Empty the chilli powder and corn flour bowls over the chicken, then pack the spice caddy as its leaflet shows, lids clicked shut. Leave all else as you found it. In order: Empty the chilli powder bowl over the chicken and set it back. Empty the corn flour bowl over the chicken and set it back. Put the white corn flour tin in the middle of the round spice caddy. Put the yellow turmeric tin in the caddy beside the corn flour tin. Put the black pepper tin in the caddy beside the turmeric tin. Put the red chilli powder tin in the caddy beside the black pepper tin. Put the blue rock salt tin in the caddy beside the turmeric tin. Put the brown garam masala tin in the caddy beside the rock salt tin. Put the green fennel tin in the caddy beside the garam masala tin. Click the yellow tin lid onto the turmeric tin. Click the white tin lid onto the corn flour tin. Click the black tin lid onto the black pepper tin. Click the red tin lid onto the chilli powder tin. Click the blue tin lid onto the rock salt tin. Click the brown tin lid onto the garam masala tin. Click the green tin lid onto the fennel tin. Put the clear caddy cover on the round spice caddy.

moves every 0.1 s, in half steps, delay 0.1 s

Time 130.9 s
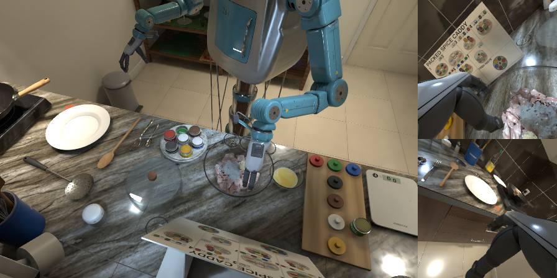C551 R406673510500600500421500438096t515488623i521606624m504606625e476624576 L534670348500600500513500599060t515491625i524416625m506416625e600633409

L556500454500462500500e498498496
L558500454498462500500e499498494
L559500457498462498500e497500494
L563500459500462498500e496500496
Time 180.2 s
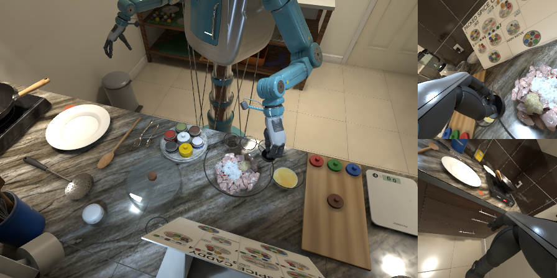C551 R378673542500600500422500438096t515488623i521606624m504606625e448624608 L546667373501600500475500597007t515464624i524443625m506443625e589627451

L392498526500530502500e469512476
L392500528502530502500
L394500528502530500500
L394500526500530500500
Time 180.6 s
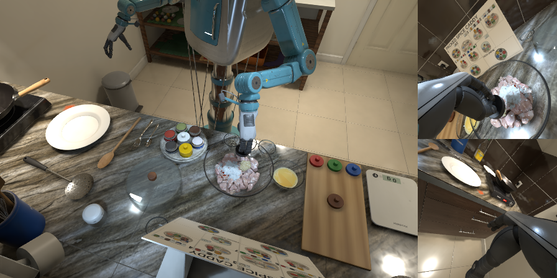C551 R378673542500600500422500438096t515488623i521606624m504606625e448624608 L523667379501600500497500600007t515464624i524443625m506443625e581630445

L392502526500530502500
L392502526502528502500
L394502528502528502500
L394504526500528502500
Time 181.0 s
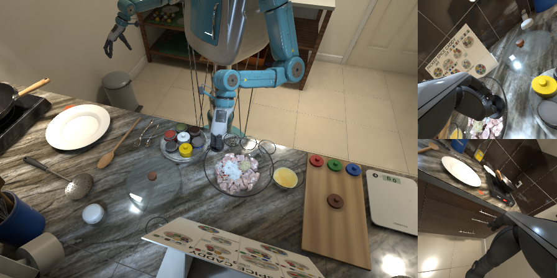C551 R378673542500600500422500438096t515488623i521606624m504606625e448624608 L500668384500600500518500598007t515464624i524443625m506443625e569634440

L394506526500526502500
L394506528500526500500
L394508528500526500500
L394512526500524502500
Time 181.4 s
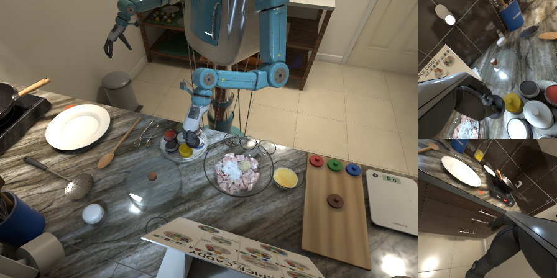C551 R378673542500600500422500438096t515488623i521606624m504606625e448624608 L478669390501600500536500593007t515464624i524443625m506443625e554636438

L400516525500522502500t500484495i498507498e432498492
L425522519500516502500
L452526513500510502500
L479518506500506500500
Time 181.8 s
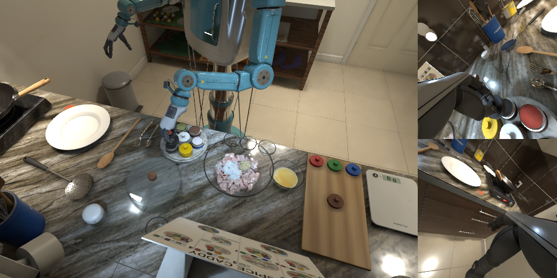C551 R378673542500600500422500438096t515488623i521606624m504606625e448624608 L461674394500600500547500588007t515464625i524443625m506442625e542635437

Lt500486496m500507497
L500500500t500489496i499505498
hold
Lm500506497
